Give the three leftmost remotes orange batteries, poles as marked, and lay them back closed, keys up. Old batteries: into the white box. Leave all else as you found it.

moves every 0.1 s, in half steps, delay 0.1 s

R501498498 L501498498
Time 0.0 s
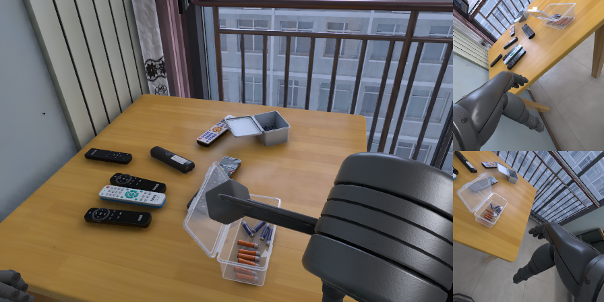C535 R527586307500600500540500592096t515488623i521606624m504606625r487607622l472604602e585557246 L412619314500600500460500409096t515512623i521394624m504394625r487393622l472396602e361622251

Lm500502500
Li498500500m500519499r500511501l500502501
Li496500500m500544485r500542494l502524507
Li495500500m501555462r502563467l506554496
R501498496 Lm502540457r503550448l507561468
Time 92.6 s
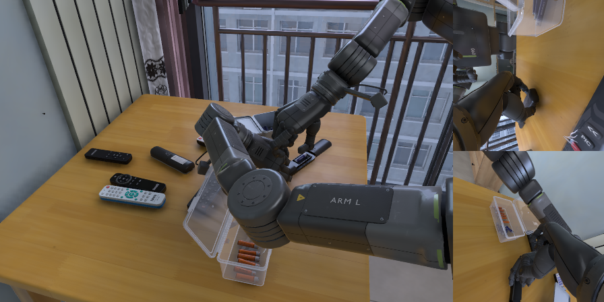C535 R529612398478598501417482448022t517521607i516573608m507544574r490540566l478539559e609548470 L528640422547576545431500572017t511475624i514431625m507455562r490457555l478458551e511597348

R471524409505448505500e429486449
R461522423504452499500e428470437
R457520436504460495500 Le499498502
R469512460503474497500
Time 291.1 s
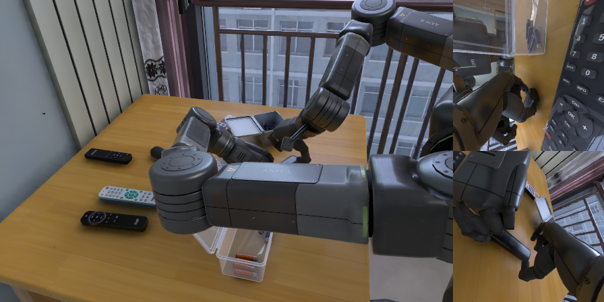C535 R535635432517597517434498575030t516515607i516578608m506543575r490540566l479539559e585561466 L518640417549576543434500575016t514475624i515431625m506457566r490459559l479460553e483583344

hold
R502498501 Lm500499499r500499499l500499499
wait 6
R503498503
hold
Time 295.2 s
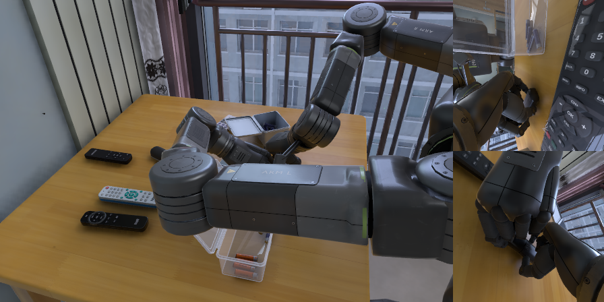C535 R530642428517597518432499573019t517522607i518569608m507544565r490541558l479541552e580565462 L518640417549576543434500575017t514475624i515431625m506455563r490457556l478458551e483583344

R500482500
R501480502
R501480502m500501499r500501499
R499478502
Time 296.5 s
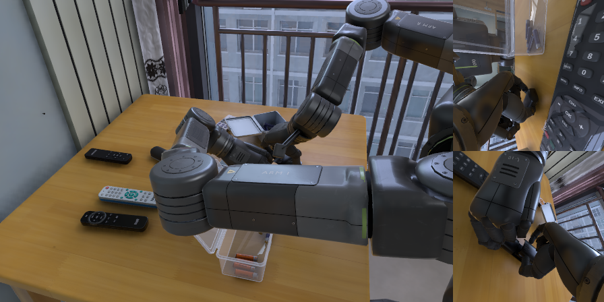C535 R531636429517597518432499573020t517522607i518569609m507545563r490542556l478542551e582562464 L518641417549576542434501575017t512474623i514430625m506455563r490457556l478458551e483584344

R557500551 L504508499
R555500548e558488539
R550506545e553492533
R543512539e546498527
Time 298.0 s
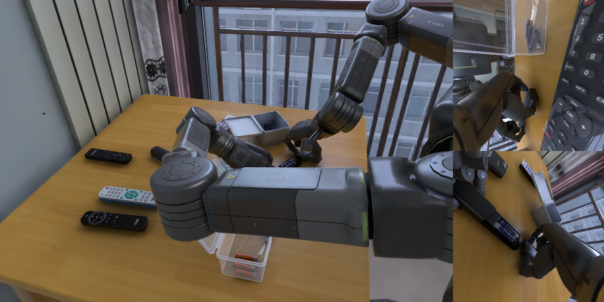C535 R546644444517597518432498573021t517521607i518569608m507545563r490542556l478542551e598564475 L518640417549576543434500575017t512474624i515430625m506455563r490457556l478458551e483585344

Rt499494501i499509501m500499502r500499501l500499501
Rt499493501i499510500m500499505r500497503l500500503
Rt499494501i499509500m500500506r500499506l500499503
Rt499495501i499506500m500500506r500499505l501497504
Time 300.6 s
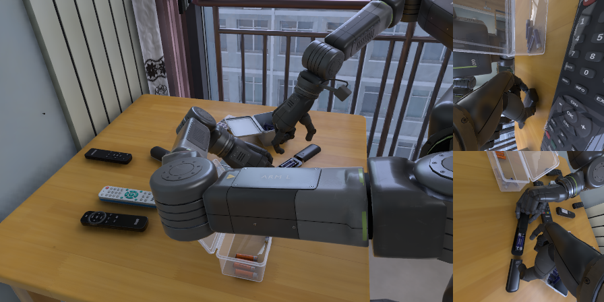C535 R538628434520597515411525461042t515508618i515585618m506544574r490540566l479539559e611552478 L518640417549576543434500575017t512474624i515430625m506455563r490457556l478458551e483586344

R490514485499452487500
R496506491500472494500
hold
R502498501
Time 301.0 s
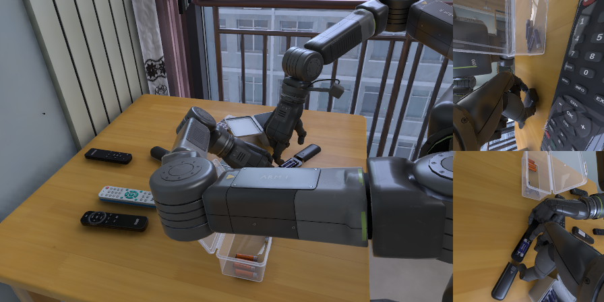C535 R535630431523595521431531435042t515508618i515585618m506544574r490540566l479539559e604556477 L518640417549576543434500575017t512474623i515430625m506455563r490457556l478458551e483585344

hold
hold
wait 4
R501510496500506500500
R500520494500510500500e491500495
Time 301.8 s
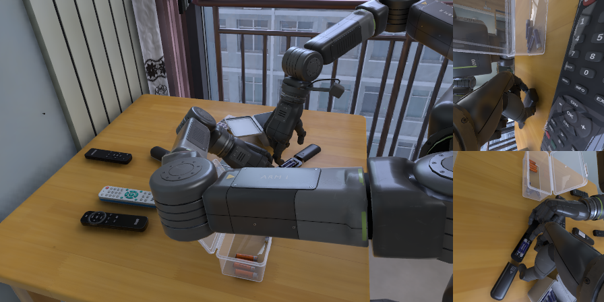C535 R535631431522595521430531436042t515508618i515585618m506544574r490540566l479539559e604557477 L518640417549576543434500575017t512474624i515430625m506455563r490457556l478458551e483585343

R502522494500508500500
R501514498
R502512499
R502510501
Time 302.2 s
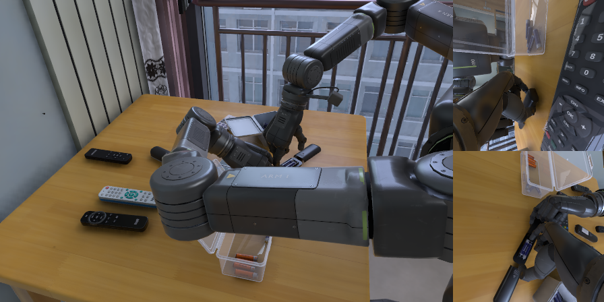C535 R535635430523595520428531438041t515508618i515585618m506544574r490540566l479539559e603557476 L518640417549576543434500575017t512474624i515430625m506455563r490457556l478458551e484585344

R505508504
R509506507
R512504509
R514504510i500501502
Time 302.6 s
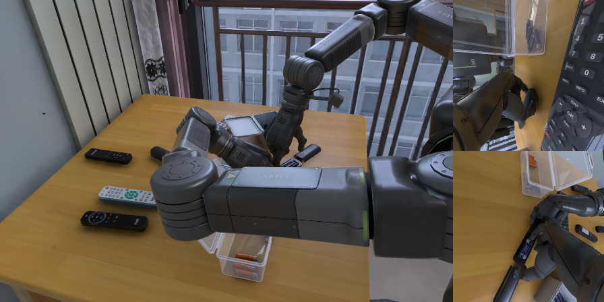C535 R536635431522596519427530438041t515508618i515585617m506544574r490540566l479539559e604558477 L518640417549576543434500575017t512474624i515430625m506455563r490457556l478458551e484585344

R514504510
R514504510
R514506510
R516508511
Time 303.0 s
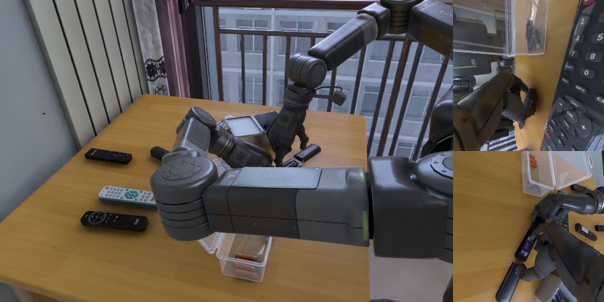C535 R537635432522596519427529438043t515508618i515588618m506544574r490540566l479539559e606558478 L518640417549576543434500575017t512474624i515430625m506455563r490457556l478458551e484585344

R516508511
R515508512i501494501
R514506510i501492501
R512504509i501489501
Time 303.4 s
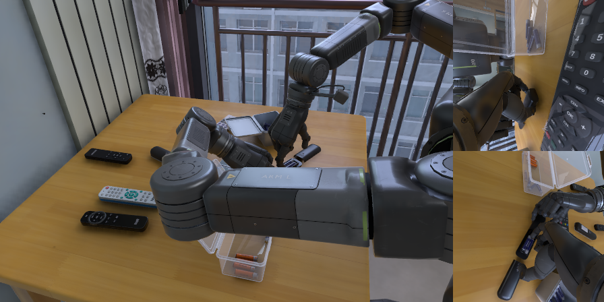C535 R538635433521596519427528438045t515508618i515593618m506544574r490540566l479539559e608558478 L518640417549576543434500575017t512475624i515430625m506455563r490457556l478458551e484585344

R512502508i501487501
R511502507i501485500
R509500507i501483500
Ri502482499
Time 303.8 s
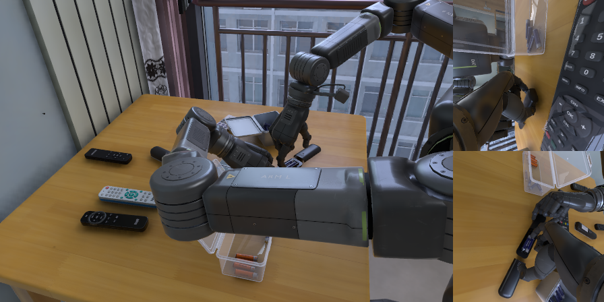C535 R539634433522596519427529438046t515508618i514594619m506544574r490540566l479539559e609558479 L518640417549576543434500575017t512474623i515430625m506455563r490457556l478458551e484585344

R507498506i502481499
R507498506i502480499
R507496506i502479498
R507496506i502479498
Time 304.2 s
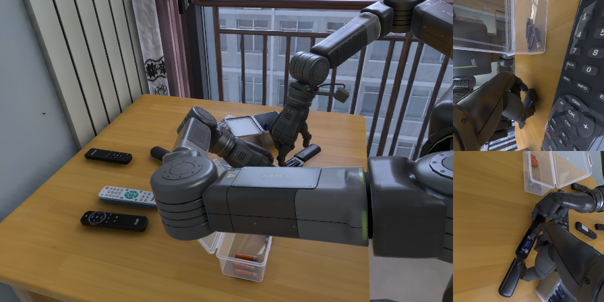C535 R539634433522596519428529438044t515508618i515591619m506544574r490540566l479539559e608558479 L518640417549576543434500575017t511474623i515430625m506455563r490457556l478458551e484585344

R507496506i502478497
R507496506i502478497
R505496504i501478497
R505500504i502479497
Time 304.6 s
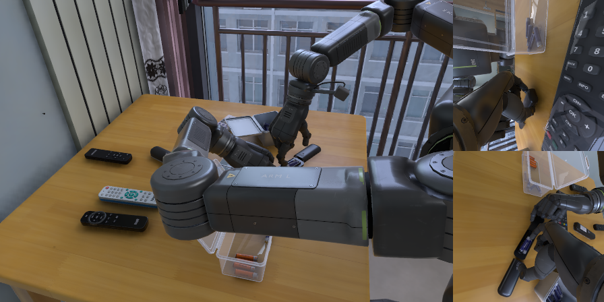C535 R538632433522596519427529438042t515508618i515586618m506544574r490540566l479539559e608557478 L519640418549576543434500575017t510474623i515430625m506455563r490457556l478458551e484585344

R503502503
R502502501
R497502495
R490502491i501488499
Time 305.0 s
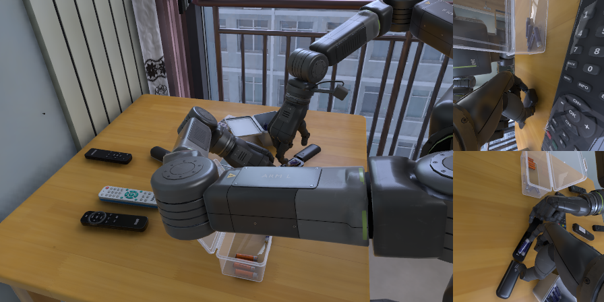C535 R537632432522596519427529438038t515508618i516579617m506544574r490540566l479539559e607557478 L519640418549576543434500575017t510474623i514430625m506455563r490457556l478458551e484585344

R485504486503500497500i500492500e472494488
R482500483i500498501 Lt510462484
R487490488i500501501
R495482495i500506501
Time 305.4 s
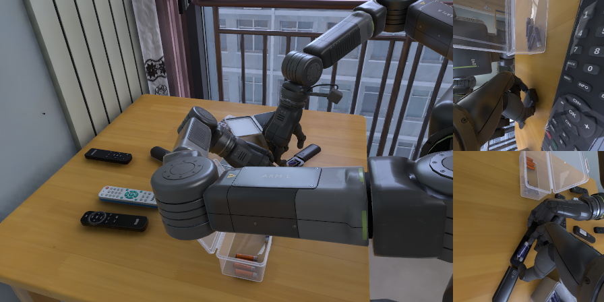C535 R534632429524595520428531438035t514508618i516571617m506544574r490540566l479539559e602556476 L519641418549576543434500575017t512474624i514430625m506455563r490457556l478458551e484586344

R500484500i499511501
Ri499512501
Ri499511500
Ri499509500
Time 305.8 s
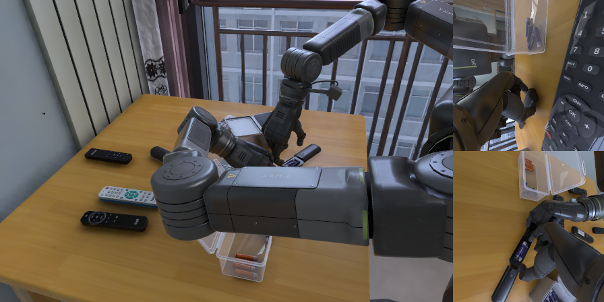C535 R534630429524595520428531438039t515508618i515581619m506544574r490540566l479539559e602555475 L519640418549576543434500575017t512474624i514430625m506455563r490457556l478459551e484586344

Ri499508499
R497496495
hold
hold
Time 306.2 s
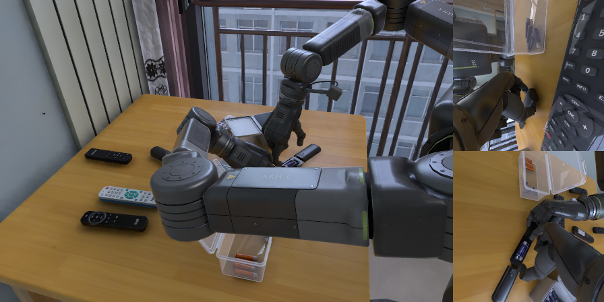C535 R534630430524595520428532438042t515508618i515586618m506544574r490540566l479539559e602555475 L518640417549575543434500575017t512474624i515430625m506455563r490457556l478459550e483586343

hold
R497496497498520506500t500505492i500495491
R495498496497538512500t502511489i502489489
R495500496498546514500t502511490i502489491
